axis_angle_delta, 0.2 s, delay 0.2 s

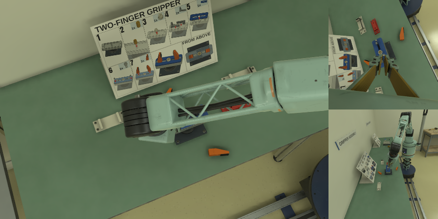R 858 383 148, -8 -40 -91, -40 85 -34, 8. Base. Camera 680 740 1244, 20 -31 -93, -85 -52 -1

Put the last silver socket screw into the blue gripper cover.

position: 2.2 0.9 -0.1; rotation: 0.24 0.62 0.74 17.6; gripper: 0.0
base: 0.0 0.0 0.0
